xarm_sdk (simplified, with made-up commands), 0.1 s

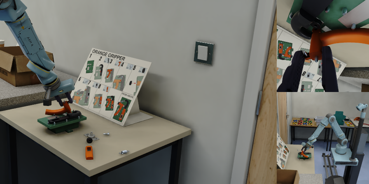R 570 163 103, 49 3 -87, -68 64 -37, 29. Base. Camera -157 -942 544, 70 66 -28, 70 -71 6
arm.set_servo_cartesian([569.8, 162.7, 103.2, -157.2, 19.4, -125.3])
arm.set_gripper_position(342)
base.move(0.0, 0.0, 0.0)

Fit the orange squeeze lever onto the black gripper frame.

arm.set_servo_cartesian([569.9, 162.7, 113.2, -157.6, 19.6, -125.4])
arm.set_gripper_position(225)
base.move(0.0, -0.1, 0.0)
